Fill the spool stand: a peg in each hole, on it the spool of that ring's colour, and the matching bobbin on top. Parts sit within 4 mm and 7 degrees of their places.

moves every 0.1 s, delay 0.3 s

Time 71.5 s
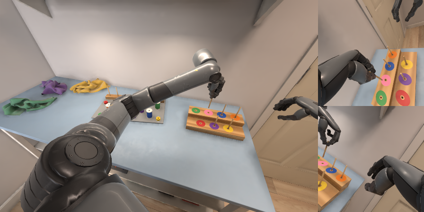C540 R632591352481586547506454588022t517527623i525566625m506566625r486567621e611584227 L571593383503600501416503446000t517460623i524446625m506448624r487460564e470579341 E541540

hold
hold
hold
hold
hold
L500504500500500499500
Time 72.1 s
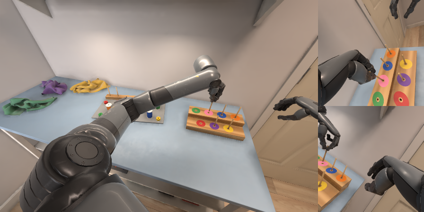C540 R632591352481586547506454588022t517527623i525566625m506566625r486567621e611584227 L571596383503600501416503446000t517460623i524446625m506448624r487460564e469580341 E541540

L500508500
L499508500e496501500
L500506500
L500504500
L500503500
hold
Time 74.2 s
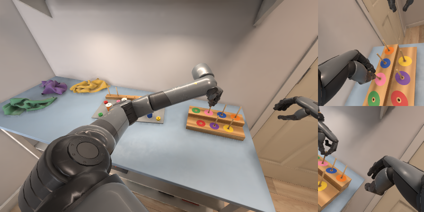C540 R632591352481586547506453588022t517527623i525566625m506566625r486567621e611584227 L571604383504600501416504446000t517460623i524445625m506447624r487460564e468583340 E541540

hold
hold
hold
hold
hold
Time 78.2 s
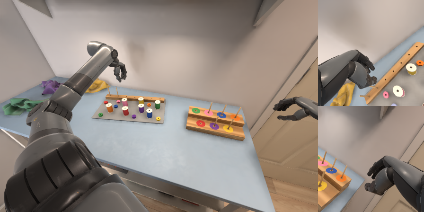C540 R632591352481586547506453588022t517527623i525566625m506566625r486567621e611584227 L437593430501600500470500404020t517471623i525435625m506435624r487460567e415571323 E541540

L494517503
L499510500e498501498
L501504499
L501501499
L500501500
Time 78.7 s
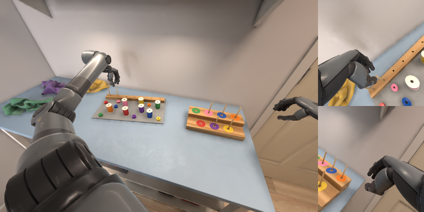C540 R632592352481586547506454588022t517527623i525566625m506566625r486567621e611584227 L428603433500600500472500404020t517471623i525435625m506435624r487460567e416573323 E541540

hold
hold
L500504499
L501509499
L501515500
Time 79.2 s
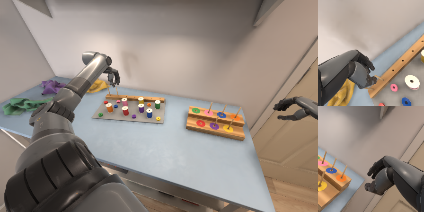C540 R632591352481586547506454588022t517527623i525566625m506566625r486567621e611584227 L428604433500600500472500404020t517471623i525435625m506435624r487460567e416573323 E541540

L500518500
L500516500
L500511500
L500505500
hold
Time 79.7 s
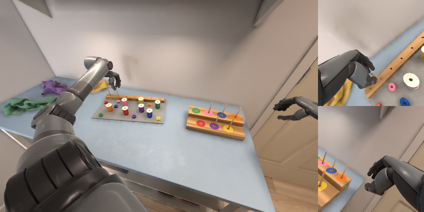C540 R632591352481586547506454588022t517527623i525566625m506566625r486567621e611584227 L428611433500600500472500404020t517471623i525435625m506435624r487460567e416576322 E541540

hold
Lt500498500i500503500m500502501
Lt500496500i499506500m500504501
Lt500496500m500505500
Lt500496500i499506500m500506500
Lt500496500i499506500m500506500
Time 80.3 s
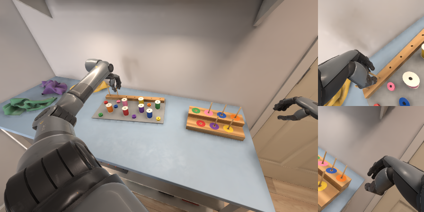C540 R632591352481586547506454588022t517527623i525566625m506566625r486567621e611584227 L428613433500600500472500404018t517471623i525437625m506436625r487460567e416577322 E541540

Lt500496500i499506500m500505500
Lt500496500i500505499m500506499
Lt500496500
L500498500t500496500i500502500m500503500
L500492500t500499500i500500501m500501500
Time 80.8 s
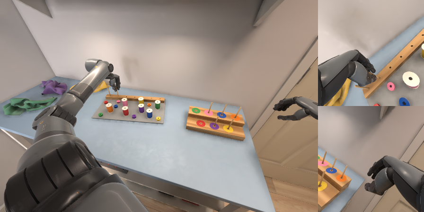C540 R632591352481586547506453588022t517527623i525566625m506566625r486567621e611584227 L428612433500600500472500404002t517464623i524446625m506445625r487460567e416577322 E541540

L500484499t500499499i500501499r500500499
L500473499t500497499i500503499m500502499r500500498
L500467500
L500470500
L500479500r500500499
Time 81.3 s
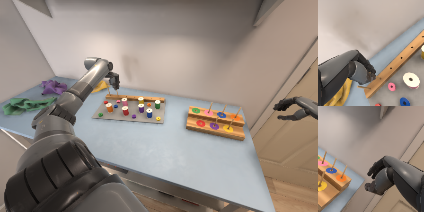C540 R632591352481586547506454588022t517527623i525566625m506566625r486567621e611584227 L428608433500600500472500404000t517462624i524449625m506448625r487460566e416574322 E541540

L500489500
hold
L500500500
hold
L501500499
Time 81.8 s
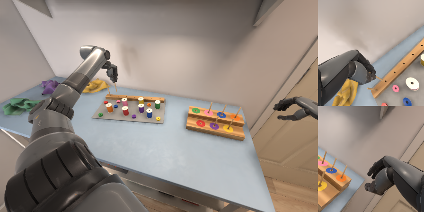C540 R632591352481586547506454588022t517527623i525566625m506566625r486567621e611584227 L428596433500600500472500404000t517461623i524449625m506448625r487460564e416570324 E541540

L507500496500501500500
L515499492500503500500
L528498486500505500500
L539498480500506500500
L546497476501507499500
L549497474500508499500e495507492
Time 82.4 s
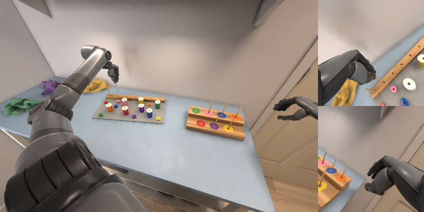C540 R632591352481586547506454588022t517527623i525566625m506566625r486567621e611584227 L433596431500600500469500405000t517461623i524449625m506448625r487460564e414572322 E541540

L550497474500508499500e497505495
L550498475500508500500e499504497
L550498475500508499500e502503501
L550497475500508499500
L550497474500508499500
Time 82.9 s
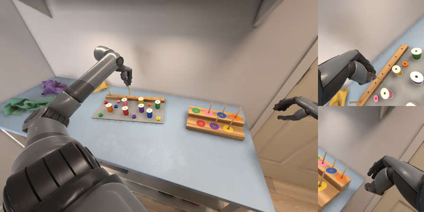C540 R632591352481586547506454588022t517527623i525566625m506566625r486567621e611584227 L459594418501600501456501410000t517461623i524449625m506448625r487460564e412576318 E541540

L550497474500509499500
L550497475500508499500
L550497475500508499500
L550497475500508499500
L550497474500508499500
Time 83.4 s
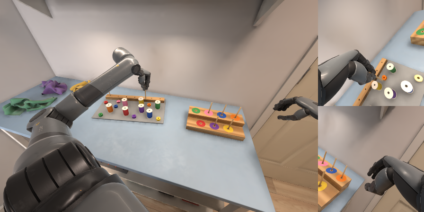C540 R632591352482586547506454588022t517527623i525566625m506566625r486567621e611584227 L486593404501600502443502418000t517461623i524449625m506448625r487460564e415577321 E541540

L550497474501508499500
L550498475501509499500
L549498475500509499500
L549497475500508499500
L550498475501510499500
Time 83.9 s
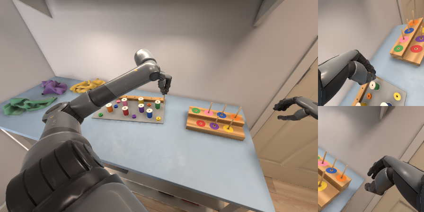C540 R632591352482586547506454588022t517527623i525566625m506566625r486567621e611584227 L514592391502600503431503427000t517461623i524449625m506448625r487460564e425576329 E541540

L550500475501511499500
L549503475500511499500
L548508475500509499500
L541516479500505499500
L533522483
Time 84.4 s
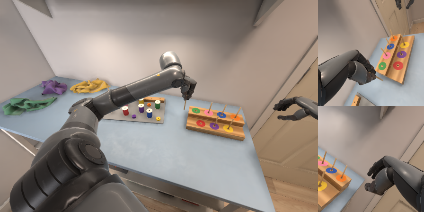C540 R632591352482586547506454588022t517527623i525566625m506566625r486567621e611584227 L541591377503600503419504441000t517461623i524449625m506448625r487460564e442579337 E541540

L519522490
L507518496
L500512500
L499506500
hold
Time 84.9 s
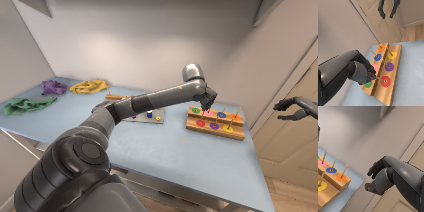C540 R632591352481586547506454588022t517527623i525566625m506566625r486567621e611584227 L558601369503600503416504447000t517461623i524449625m506448625r487460564e452585337 E541540

hold
hold
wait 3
L500499501
hold
hold
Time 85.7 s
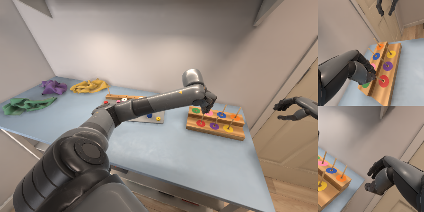C540 R632591352481586547506453588022t517527623i525566625m506566625r486567621e611584227 L559603369504600503416505447000t517461623i524449625m506448625r487460564e452585337 E541540

hold
L500504500501500500500
L501507500502500500500
L501508499
L501508499
L500506500
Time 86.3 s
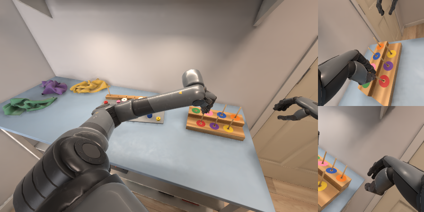C540 R632591352481586547506453588022t517527623i525566625m506566625r486567621e611584227 L559605369504600504416505447000t517461623i524449625m506448625r487460564e452586337 E541540

L500503500
hold
hold
hold
hold
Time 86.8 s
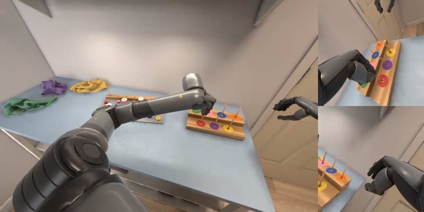C540 R632591352481586547506453588022t517527623i525566625m506566625r486567621e611584227 L559607369504600504416506447000t517461623i524449625m506448625r487460564e451587336 E541540

L500505500
L500509499
L500509499
L500507500
L500504500
L500502500
Lt500501500i500497500m500498500r500500501
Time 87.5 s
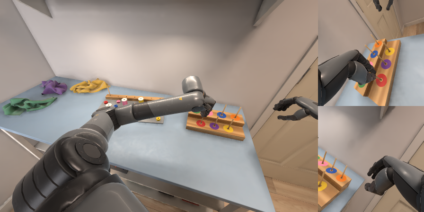C540 R632591352481586547506454588022t517527623i525566625m506566625r486567621e611584227 L559610369504600504416506447000t517461623i524449625m506448625r487460564e451588335 E541540

Lt500506500i501491501m500492500r500500502
Lt500509500i501491500m500488500r500500503
Lt500509500i501486501m500489500r500500502
Li501492500m500494500
hold
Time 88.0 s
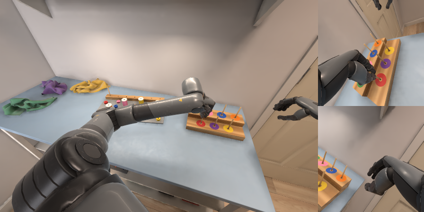C540 R632591352481586547506453588022t517527623i525566625m506566625r486567621e611584227 L559611369504600504416506447008t517466623i524443625m506441625r487460566e451588335 E541540

hold
hold
hold
L500492500
L498483500
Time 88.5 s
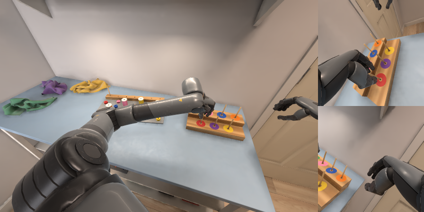C540 R632591352481586547506453588022t517527623i525566625m506566625r486567621e611584227 L559611369504600504416506447021t517472623i525435625m506435625r487460567e451588335 E541540

L491474504
L481469509
L468476515500496500500
L457486519499492500500
L451494522499488500500
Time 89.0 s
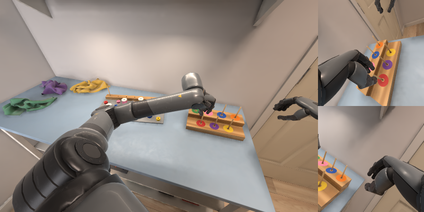C540 R632591352481586547506453588022t517527623i525566625m506566625r486567621e611584227 L556603370504600504416506447021t517472623i525435625m506435625r487460567e448584337 E541540

L450497523499487501500e463488489
L450498523499488501500
L450499524499489501500
L450500524499490501500
L449499524500490501500
